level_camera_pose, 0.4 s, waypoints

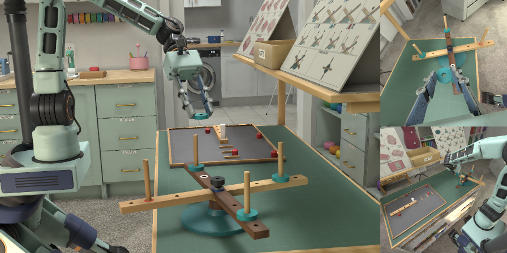R 16 227 1192, 28 72 -63, -92 0 -40, 40. Base. Camera 1204, -1 22 97, 100 4 0
R504557548528572437408500460040 B500500500

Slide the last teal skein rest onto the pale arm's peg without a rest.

R487559514503573432400501496028
